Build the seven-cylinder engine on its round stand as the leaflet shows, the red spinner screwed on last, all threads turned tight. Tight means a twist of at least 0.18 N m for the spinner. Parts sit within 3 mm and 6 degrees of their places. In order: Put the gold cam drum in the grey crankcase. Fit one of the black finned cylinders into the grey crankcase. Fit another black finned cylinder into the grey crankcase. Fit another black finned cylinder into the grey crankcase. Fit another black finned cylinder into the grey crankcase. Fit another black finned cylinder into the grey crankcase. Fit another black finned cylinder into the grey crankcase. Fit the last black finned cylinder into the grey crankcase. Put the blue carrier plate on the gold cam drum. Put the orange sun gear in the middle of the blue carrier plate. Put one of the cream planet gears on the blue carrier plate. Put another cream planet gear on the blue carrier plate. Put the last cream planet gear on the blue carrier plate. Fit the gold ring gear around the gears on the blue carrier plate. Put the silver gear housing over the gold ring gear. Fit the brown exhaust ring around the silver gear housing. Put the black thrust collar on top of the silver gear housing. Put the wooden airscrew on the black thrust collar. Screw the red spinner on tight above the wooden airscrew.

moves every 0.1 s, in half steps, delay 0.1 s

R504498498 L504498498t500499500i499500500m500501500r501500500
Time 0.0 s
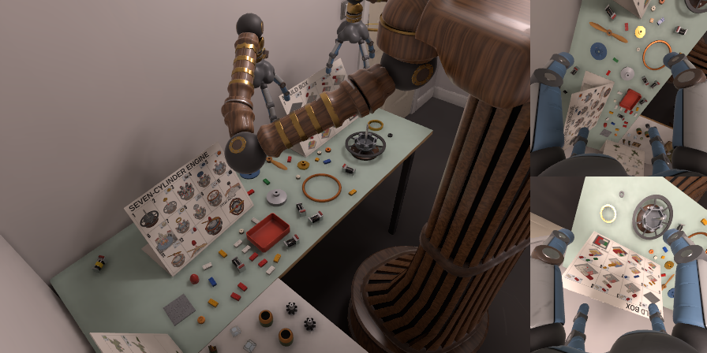C545 R573707622500600500410500456195t500390679i609500679m500609679r391500679e677648619 L478693531500600500590500545195t500610679i610500679m500390679r390500679e474664436

R514498495t500506500i494500500m500494500r506500500 Lt500494500i494500500m500506500r506500500
R529498492t500512500i489500500m500489500r511500500 L503496500t500488500i488500500m500512500r512500500
R548498487t500511500i489500500m500489500r511500500 Lt500489500i488500500m500512500r512500500
R566498481500502500500t500509500i489500500m500489500r511500500 Lt500491500i489500500m500511500r511500500
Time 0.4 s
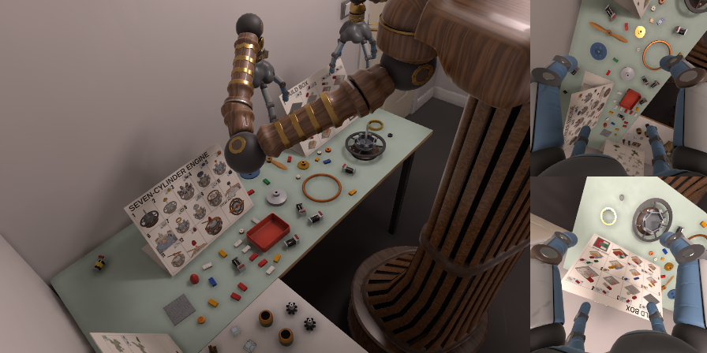C545 R577707621500600500410500456182t500399679i601500679m500601679r399500679e680648619 L478693532500600500590500545182t500601679i601500679m500399679r399500679e474664436

R584498474t500506500i489500500m500489500r511500500 Lt500494500i489500500m500511500r511500500
R599496471500502500500t500505500i489500500m500489500r511500500e589500494 Lt500495500i489500500m500511500r511500500
R610496467498504499500t500505500i489500500m500489500r511500500e605468496 Lt500495500i489500500m500511500r511500500
R617498465498504499500t500507500i489500500m500489500r511500500e611470488 Lt500493500i489500500m500511500r511500500
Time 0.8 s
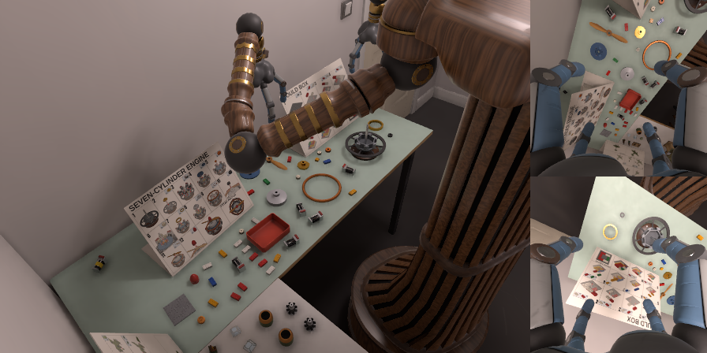C545 R596706615499600501410500457161t500408679i588500679m500588679r412500679e697650618 L479693532500600500590500545160t500592679i588500679m500412679r412500679e474664436

R620498464498504499500t500508500i489500500m500489500r511500500e609498474 Lt500492500i489500500m500511500r511500500
R620498464497504498500t500508500i489500500m500489500r511500500e611508465 Lt500491500i488500500m500512500r512500500
R620498464497506498500t500508500i489500500m500489500r511500500e609504458 Lt500491500i488500500m500512500r512500500
R618498466498506499500t500509500i489500500m500489500r511500500e608502450 Lt500491500i488500500m500512500r512500500
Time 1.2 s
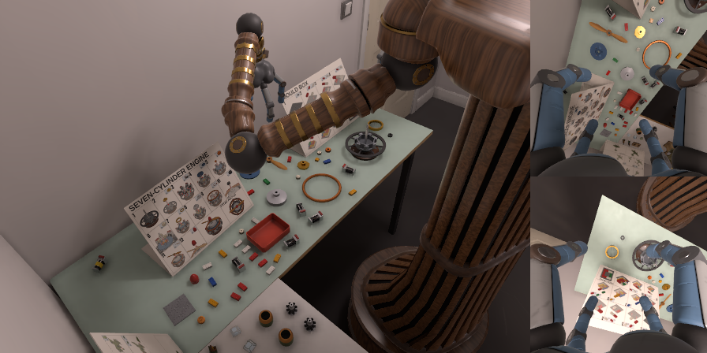C545 R621706607499600501408500460139t500417679i575500679m500575679r425500679e722648612 L479693531500600500590500545137t500583679i574500679m500426679r426500679e474664436

R613502466498504499500t500509500i488500500m500488500r512500500 Lt500491500i488500500m500512500r512500500
R604506467t500509500i488500500m500488500r512500500 Lt500491500i488500500m500512500r512500500
R591512472497502498500t500509500i488500500m500488500r512500500 Lt500491500i488500500m500512500r512500500
R579518478t500511500i487500500m500487500r513500500 L501498498t500489500i488500500m500512500r512500500
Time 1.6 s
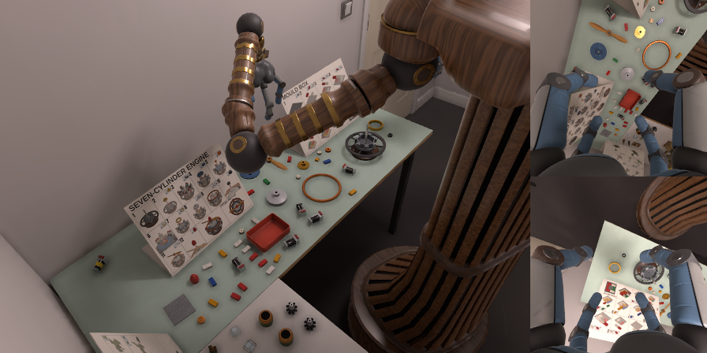C545 R645707600499600501407499463114t500428679i562500679m500562679r438500679e747649599 L479693531500600500590500545112t500571679i560500679m500440679r440500679e474664436

R560524481498502499500t500512500i487500500m500487500r513500500 Lt500488500i488500500m500513500r513500500
R541530486t500512500i487500500m500487500r513500500 Lt500488500i487500500m500513500r513500500
R525528491500502497500t500513500i487500500m500487500r513500500 Lt500487500i487500500m500513500r513500500
R514520495t500513500i487500500m500487500r513500500 Lt500487500i487500500m500513500r513500500
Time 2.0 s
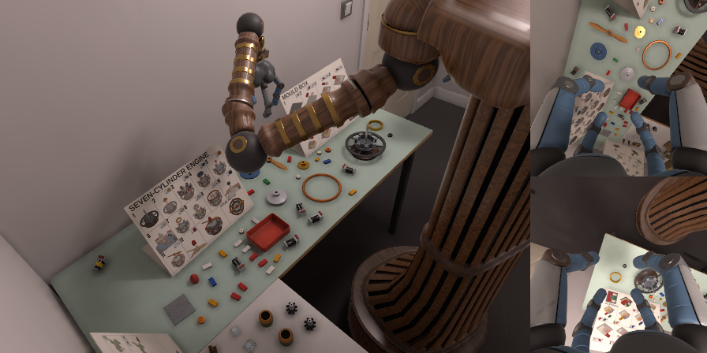C545 R656713597499600500407499464085t500442679i547500679m500547679r453500679e760652587 L479693531500600500590500545083t500557679i546500679m500454679r454500679e474664436

R507512498t500513499i487500499m500487499r513500499 Lt500487500i488500500m500512500r512500500
R503506500t500513499i493500499m500493499r507500499 Lt500487500i494500500m500506500r506500500
R501502498t500513500i494500500m500494500r506500500 Lt500487499i495500499m500505499r505500499
Rt500512500i497500500m500497500r503500500 Lt500498499i496500499m500504499r504500499
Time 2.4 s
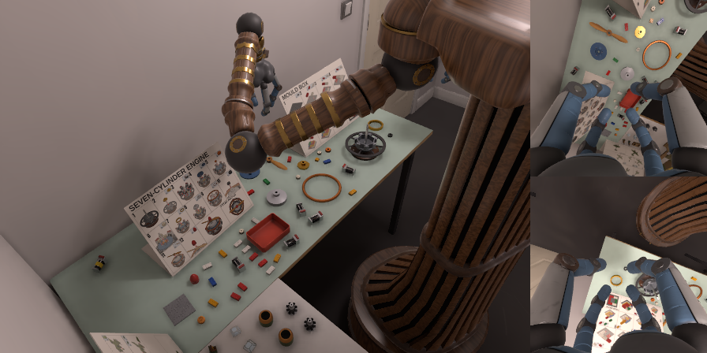C545 R657715597500600500406500465056t500458679i534500679m500534679r466500679e761653586 L479693532500600500590500545055t500541679i534500679m500466679r466500679e474664436

Rt500502499i493500498m500493498r507500498 Lt500494497i487500495m500513495r513500495
Rt500508496i484500493m500484493r516500493 Lt500498500i499500500m500501500r501500500
Rt500502499i497500499m500498499r503500499 Lm500498501r498500501
Rt500508498i493500497m500493497r507500497 Lt500499501
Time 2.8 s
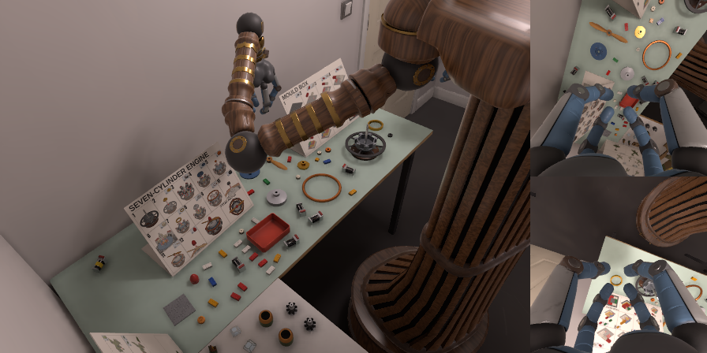C545 R657715597500600500406500465036t500468677i524500675m500524675r476500675e761654586 L479693532500600500590500545042t500534678i527500677m500473677r473500677e474664436

Rt500510496i490500495m500490495r510500495 Li499500500m500500499r500500499
R502498497t500498502i508500503m500507503r492500503 L504498495t500493497i488500495m500512495r512500495
Rt500495503 Lt500498500i501500500m500499500r499500500
Lt500498499i498500499m500503499r503500499
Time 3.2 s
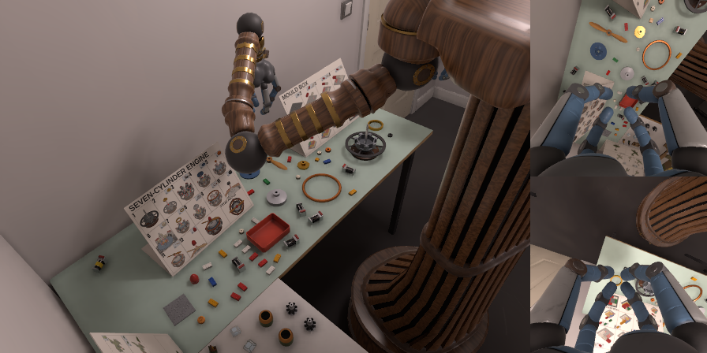C545 R657715596500600500407500465030t500473676i522500675m500522675r478500675e761653586 L479693531500600500590500545037t500531677i525500676m500475676r475500676e474664436

R502500497 Lt500502502i508500503m500493503r493500503
L503498500m500495502r495500502
hold
L501500498
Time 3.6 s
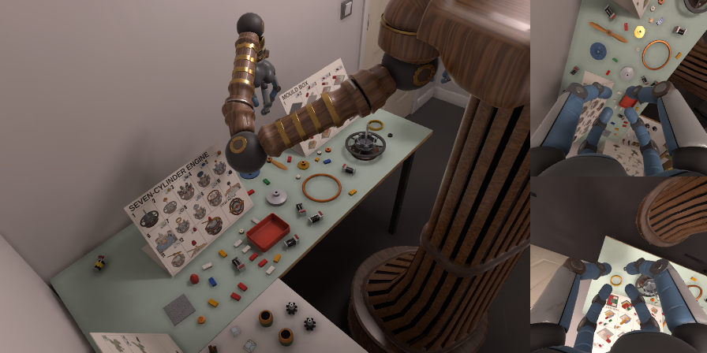C545 R657715596500600500406500465043t500468678i532500679m500531679r468500679e761654586 L479693531500600500590500545043t500532679i531500678m500470678r470500678e474664436

L501504496
L501510493
L497518490500498500500
L497524490e512524494
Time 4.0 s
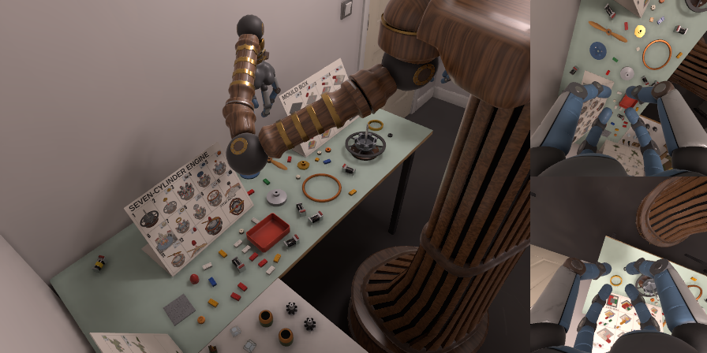C545 R657715596500600500406500465043t500468679i532500679m500531679r468500679e761654586 L479695531500600500589500545044t500532679i532500679m500468679r468500679e475665435

L499530489501498498500e518532494
L498536486e519534489
L499542482498498499500e520536488
L499546482498496499500e524540489
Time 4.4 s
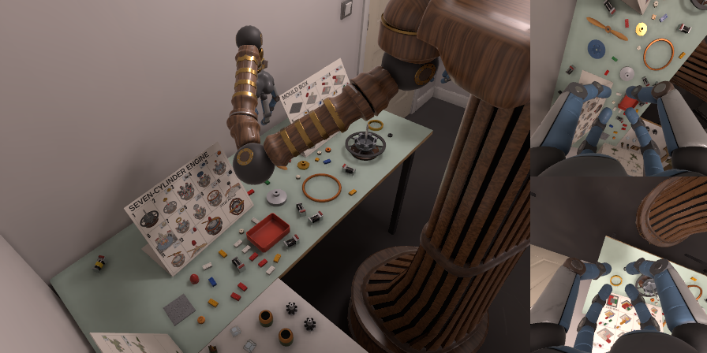C545 R657716596500600500406500465043t500468679i532500679m500531679r468500679e761654586 L478704528502600500589499546044t500532679i532500679m500468679r468500679e480673431

L502550481e530544485
L503554480501498498500e535548482
L506558479501496498500e538550484
L508560481e541552486
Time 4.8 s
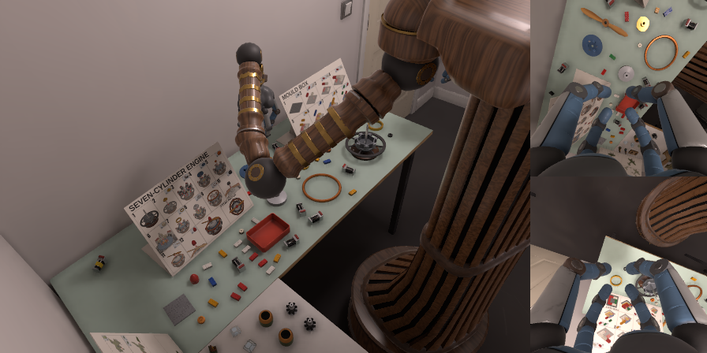C545 R657715596500600500406500465043t500468679i532500679m500531679r468500679e761654586 L478714524503600500587497548044t500532679i532500679m500468679r468500679e485681428

L512562481500498500500e546554490
L515564484501498498500e550556491
L520566485501498498500e555556492
L521564486501498498500e557556496
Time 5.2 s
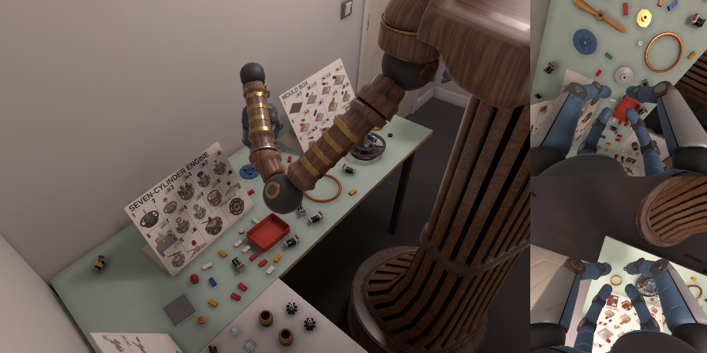C545 R657715596500600500406500465043t500468679i532500679m500531679r468500679e761654586 L480729521505600501586496550044t500532679i532500679m500468679r468500679e496693425

L526562490e560556499
L528562494502498501500e563554504
L530558498503498500500e565554508
L533554503503498500500e567552512
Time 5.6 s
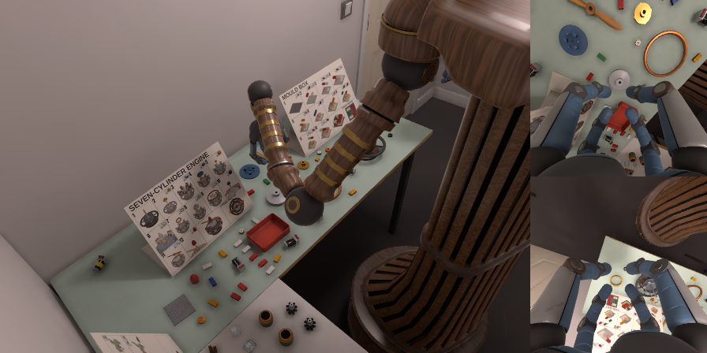C545 R657715596500600500406500465043t500468679i532500679m500531679r468500679e761653586 L486743519505600502586494551044t500532679i532500679m500468679r468500679e510705423

L535552507e566550516
L535548510502500501500e568546520
L534542514504500501500e568544523
L534536519504500501500e566540529
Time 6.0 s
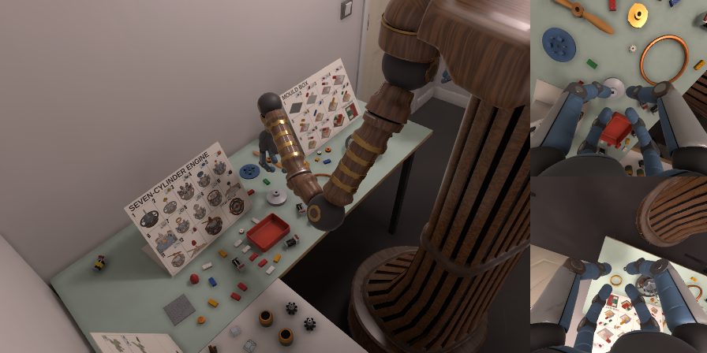C545 R658715596500600500406500465043t500468679i532500679m500531679r468500679e761654586 L493754521506600505585493551044t500532679i532500679m500468679r468500679e525717426

L534530522503500502500e564538532
R501498498 L533526526503500502500e563534537
L529520531505500504500e560530540
L527516531505500504500e556526542
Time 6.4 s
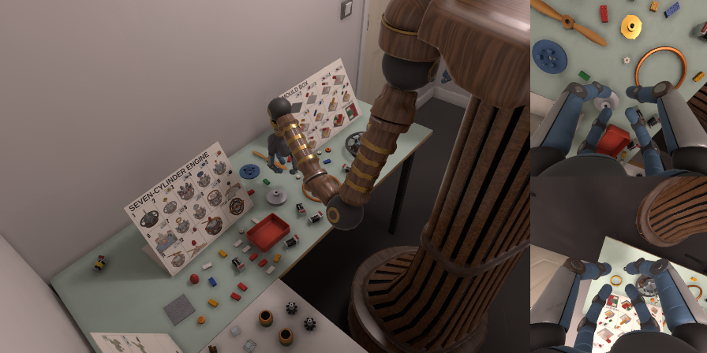C545 R658715596500600500406500465043t500468679i532500679m500531679r468500679e761653586 L501762528504600508586492551044t500532679i532500679m500468679r468500679e543726435

L524510531505500504500e552522544
L521506534505500504500e549518544
L518502535505502504500e545516546
L515500532505502504500e542514543
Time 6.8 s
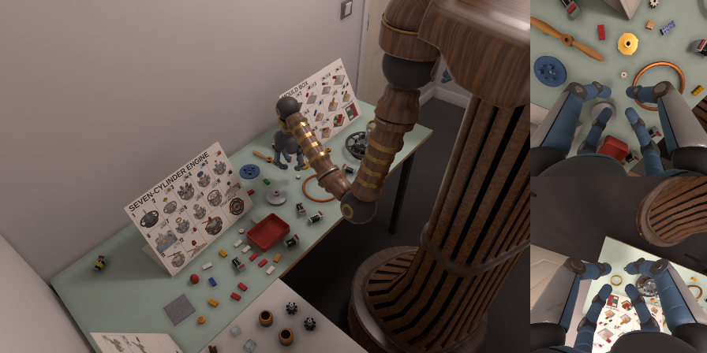C545 R658715596500600500406500465043t500468679i532500679m500531679r468500679e761653586 L505763535502599512586492551044t500532679i532500679m500468679r468500679e552730442

L512496530505500504500e539512544
L511492529505500504500e535508543
L509492527503500505500e530506539
L506492525503500505500e527504537
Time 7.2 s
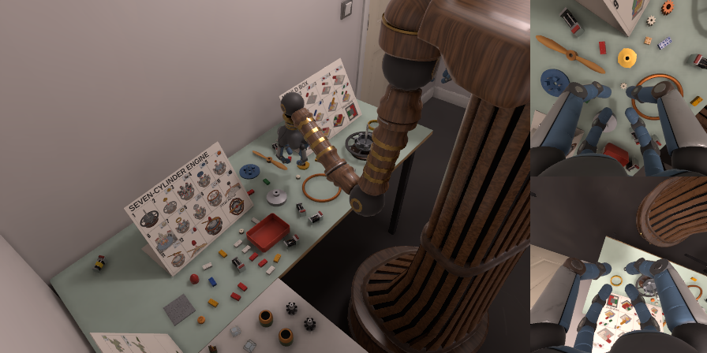C545 R658715597500600500406500465043t500468679i532500679m500531679r468500679e761653586 L508762543500599515586493550044t500532679i532500679m500468679r468500679e560732450

L503490522
L501490518503500502500
L503492515503500502500
L501494511502500504500
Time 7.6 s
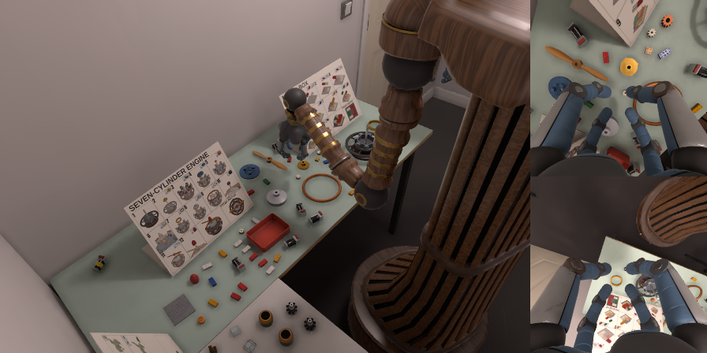C545 R658716597500600500406500465043t500468679i532500679m500531679r468500679e761653586 L508761548497599517586494550044t500532679i532500679m500468679r468500679e565733457

L501494508
L500496503502500501500
hold
hold
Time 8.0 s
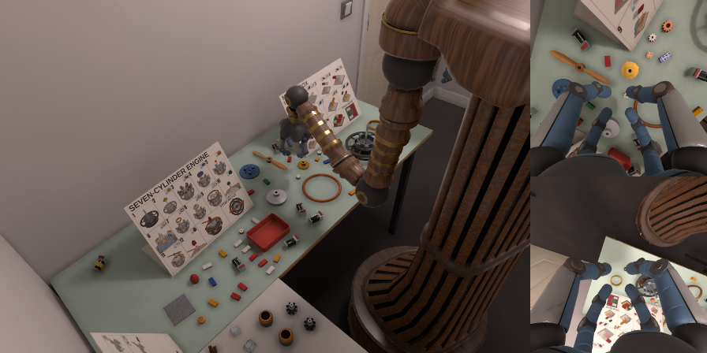C545 R658716597500600500406500465043t500468679i532500679m500531679r468500679e761653586 L509760550496598518587495550044t500532679i532500679m500468679r468500679e566733459

hold
hold
L497500498
hold
L498500496
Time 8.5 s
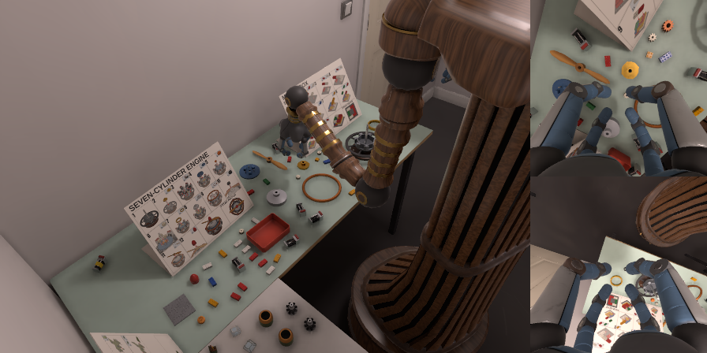C545 R658715596500600500406500465043t500468679i532500679m500531679r468500679e761653586 L508760550496598518587495550044t500532679i532500679m500468679r468500679e566733459

hold
hold
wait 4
L501500498
hold
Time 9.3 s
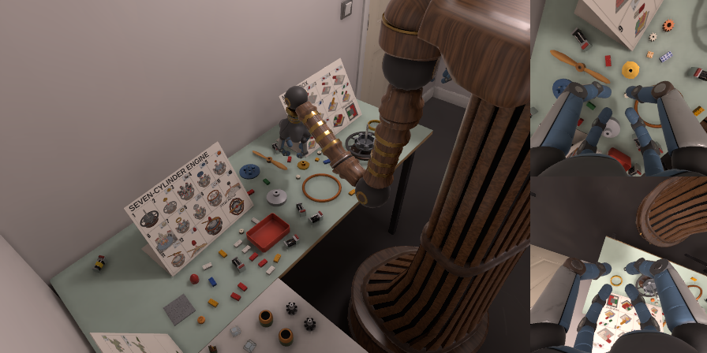C545 R658715597500600500406500465043t500468679i532500679m500531679r468500679e761653586 L508760550496598518587495550044t500532679i532500679m500468679r468500679e566733459

L501500498
L503500500e510502510
L503500500501500498500
L501500498
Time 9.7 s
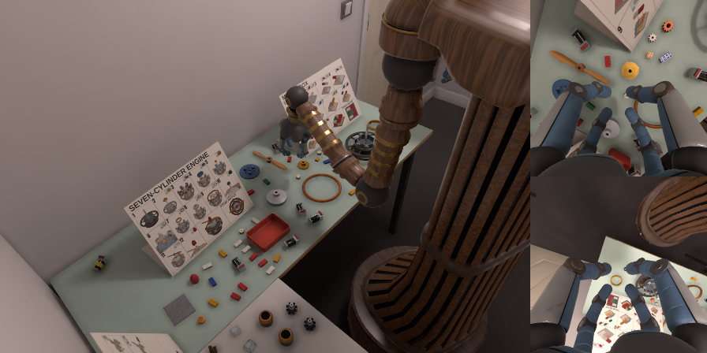C545 R658715597500600500406500465043t500468679i532500679m500531679r468500679e761653586 L509760550496598518587495550044t500532679i532500679m500468679r468500679e567733460

L504500501
L504500501
L504498501501500498500
L504498501
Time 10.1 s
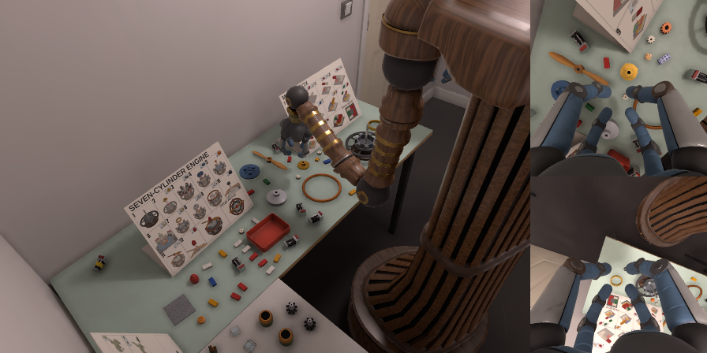C545 R658715597500600500406500465043t500468679i532500679m500531679r468500679e761654586 L510760551496598518586494550044t500532679i532500679m500468679r468500679e567733460

L504500501
L504500501501500498500e510500510
L504500501
L503498502501498498500
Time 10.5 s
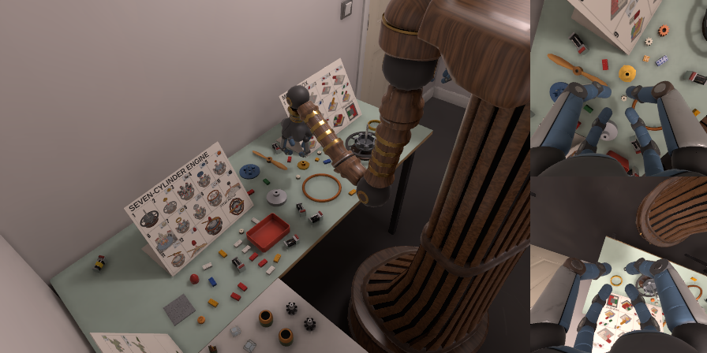C545 R658715597500600500406500465043t500468679i532500679m500531679r468500679e761653586 L511760551497598519587493550044t500532679i532500679m500468679r468500679e568733460

L506498505501500498500
L506498505501500498500
L506498502501500498500
L505498504501500498500
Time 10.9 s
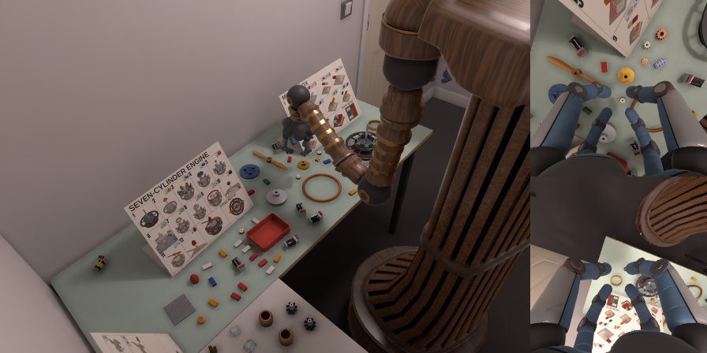C545 R658715597500600500406500465043t500468679i532500679m500531679r468500679e761653586 L512760553498598520586491550044t500532679i532500679m500468679r468500679e569733462

L505498504501500498500
L505496504501500498500
L503496505501500498500
L505496507503500500500
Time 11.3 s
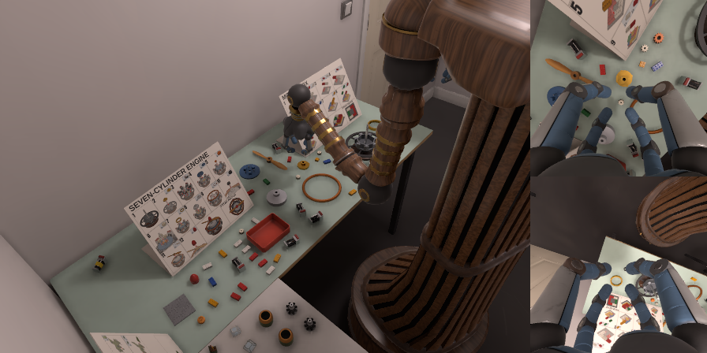C545 R658715597500600500406500465043t500468679i532500679m500531679r468500679e761653586 L513759554499598520586490550044t500532679i532500679m500468679r468500679e569733463

L505496507503500500500
L503496505
L503496505502500497500
L504494508
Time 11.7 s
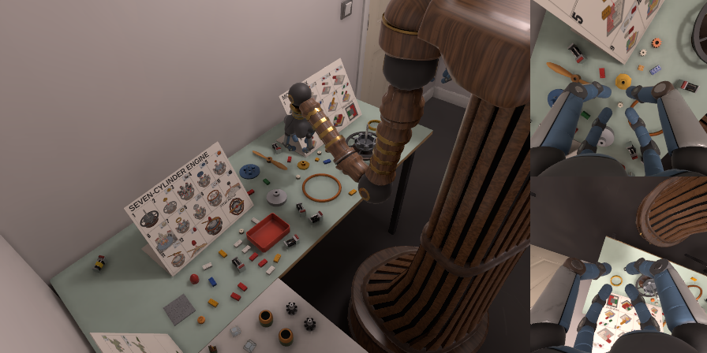C545 R658715597500600500406500465043t500468679i532500679m500531679r468500679e761653586 L514759556500598522586489550044t500532679i532500679m500468679r468500679e569733464

L502494507
L502494507503500500500
L502494507e496500505
L501492506e494498508
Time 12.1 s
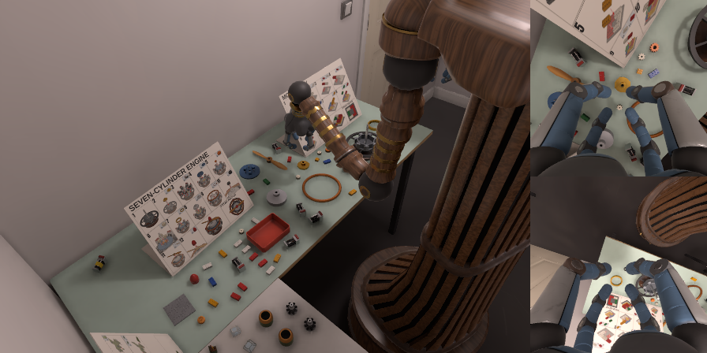C545 R658716597500600500406500465043t500468679i532500679m500531679r468500679e761653586 L515758559501597523586487550044t500532679i532500679m500468679r468500679e570733466

L498492509503500500500
L500490513
L499488514
L499488514503500500500
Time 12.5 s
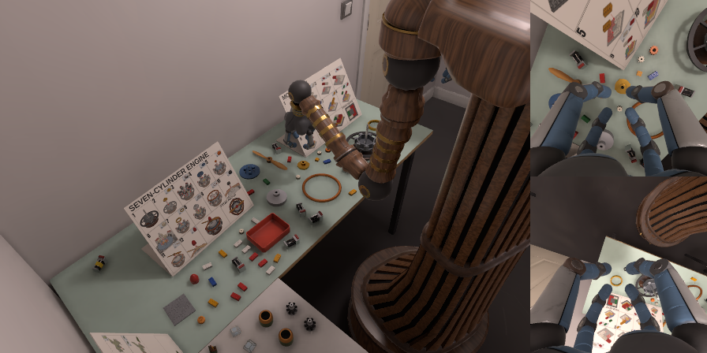C545 R658715596500600500406500465043t500468679i532500679m500531679r468500679e761653586 L516757560501597524586487550044t500532679i532500679m500468679r468500679e570733467

L497488513
L497490508503500500500
L496492505e490500503
L495492503502502501500e486500502
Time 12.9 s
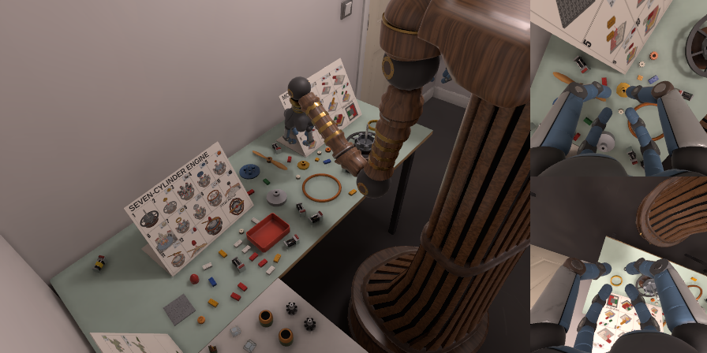C545 R658716597500600500406500465043t500468679i532500679m500531679r468500679e761653586 L515755563501597525586486549044t500532679i532500679m500468679r468500679e569733469

L493492505
L493490505502500501500
L493492505502500501500
L495494503e488498503
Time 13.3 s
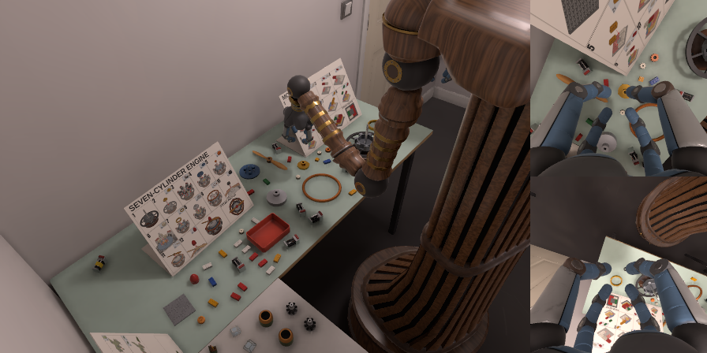C545 R658715596500600500406500465043t500468679i532500679m500531679r468500679e761653586 L514753564501597526586486549044t500532679i532500679m500468679r468500679e567732470

L494494501502500501500e486498502
L491492498e486498502
L493494499e488498503
L493496499500500503500e488498503
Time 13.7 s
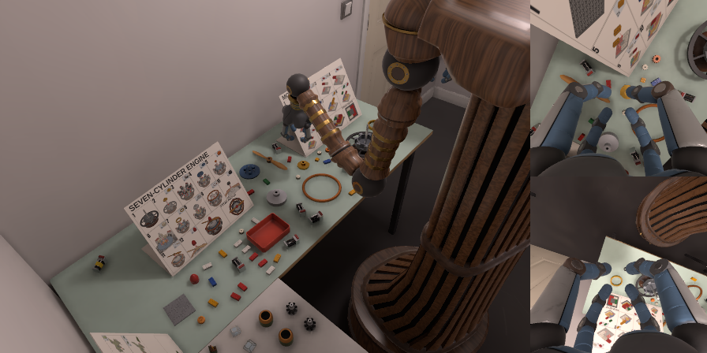C545 R658716597500600500406500465043t500468679i532500679m500531679r468500679e761653586 L513752565500596527586487549044t500532679i532500679m500468679r468500679e565732470

L491496498e487500500
L492496497e487498500
L492498497e487498500
L492498497499500502500e487498500
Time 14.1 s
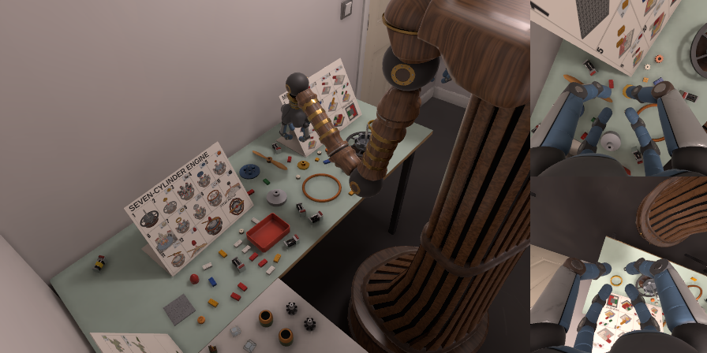C545 R658715597500600500406500465043t500468679i532500679m500531679r468500679e761653586 L511751565498596527586488549044t500532679i532500679m500468679r468500679e562732469

L492498494e486498499
L492500494499500502500e487498497
L493500492e488498496
L493500492499500502500e488498496
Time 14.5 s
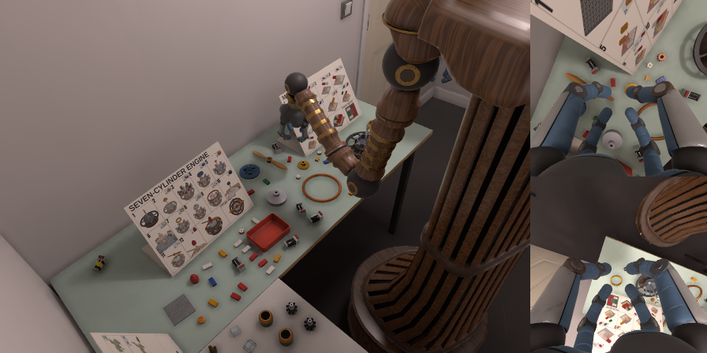C545 R658715597500600500406500465043t500468679i532500679m500531679r468500679e761653586 L510751565497597526586489549044t500532679i532500679m500468679r468500679e561732469

L493502492e488498496
L495502491497500500500e487500495
L495502491e487500495
L495504491e488498493
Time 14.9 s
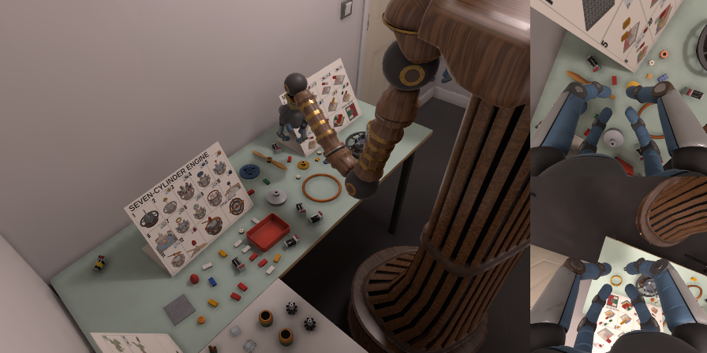C545 R658716597500600500406500465043t500468679i532500679m500531679r468500679e761653586 L509751564496597524587491549044t500532679i532500679m500468679r468500679e559732467

L494504488499500502500e489498491
L494504488497500500500e488498493
L496504489497500500500e488498493
L496506489e489500491
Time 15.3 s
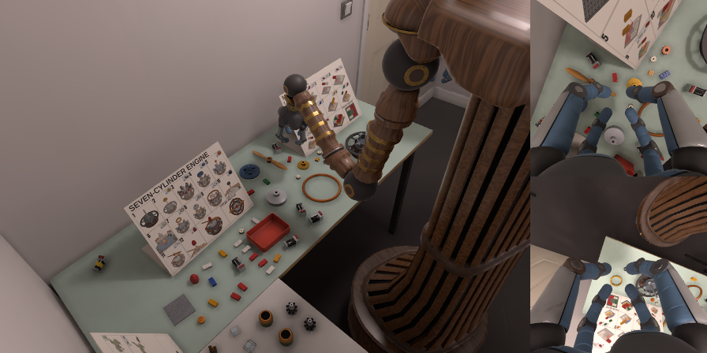C545 R658715596500600500406500465043t500468679i532500679m500531679r468500679e761653586 L508753562496597523587492549044t500532679i532500679m500468679r468500679e558732466

L495506486497500500500e489500491
L497506488e489498491
L497506488497500500500e489498491
L498506486e489500491
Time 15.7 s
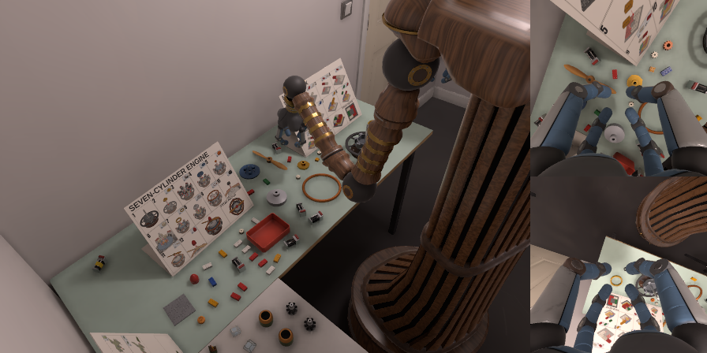C545 R658715597500600500406500465043t500468679i532500679m500531679r468500679e761653586 L507754560495598521587493549044t500532679i532500679m500468679r468500679e557732464

L498506486498500499500e490500490
L497506488497500500500e489498491
L499508489497500500500e489498491
L500508487e492498491
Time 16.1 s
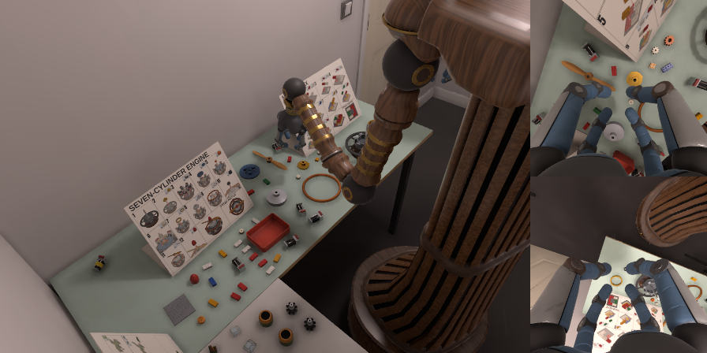C545 R658715596500600500406500465043t500468679i532500679m500531679r468500679e761653586 L507755557495598519587495550044t500532679i532500679m500468679r468500679e556732462

L500506487498500499500e492498491
L500506487e491498493
L500506487497500500500e489498491
L500506487497500500500e489498491
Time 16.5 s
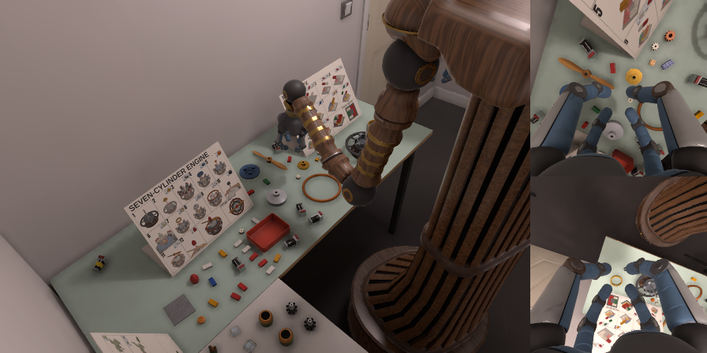C545 R658715597500600500406500465043t500468679i532500679m500531679r468500679e761654586 L507757555495598518587495550044t500532679i532500679m500468679r468500679e556732460

L500506490498500499500e491498493
L500506490498500499500e492498494
L500506490e492498494
L500504490498500499500e492498494
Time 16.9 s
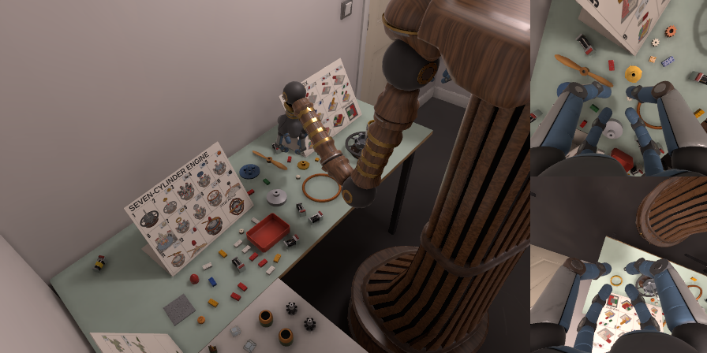C545 R658715597500600500406500465043t500468679i532500679m500531679r468500679e761653586 L507759554496599516587496550044t500532679i532500679m500468679r468500679e555732459

L502504491e494498495
L502504491e495498496
L502504491e495500496
L501502493498500499500
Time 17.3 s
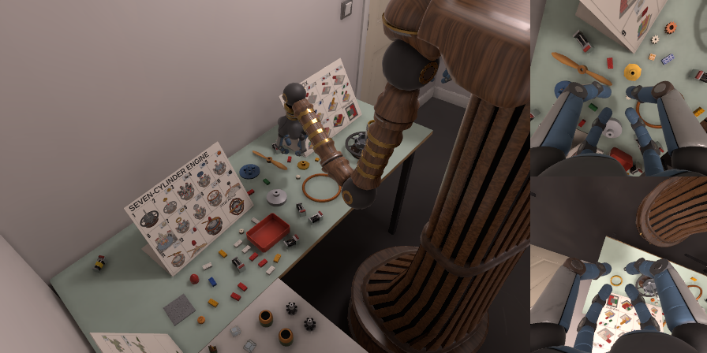C545 R658715597500600500406500465043t500468679i532500679m500531679r468500679e761653586 L507760552496599515587496550044t500532679i532500679m500468679r468500679e555732457

L502502494
L502502494
hold
L499500494
